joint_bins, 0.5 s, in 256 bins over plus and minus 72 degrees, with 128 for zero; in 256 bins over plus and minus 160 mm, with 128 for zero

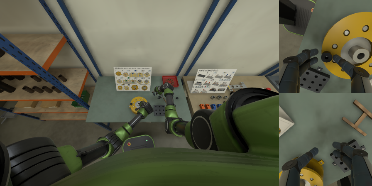R joints 16 8 76 38 -70 106, 537 -289 918, 0 0 -100, -66 -75 0, 34, tips 0 -26 145, 12 25 146, -12 25 147. L joints -53 9 74 -38 -68 -106, 407 -109 909, -2 -1 -100, 98 20 -2, 35, tips 0 27 145, 12 -26 147, -12 -26 146. Torso joints 839. Base. Head -11 60. Camera 99 -14 1828, 49 -9 -87, -19 -98 0

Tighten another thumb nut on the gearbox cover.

128 128 128 128 128 128 69 128 128 128 128 128 128 128 128 128 133 152 92 155 76 222 71 128 128 128 128 128 128 128 128 128 128 128 128 128 128 128
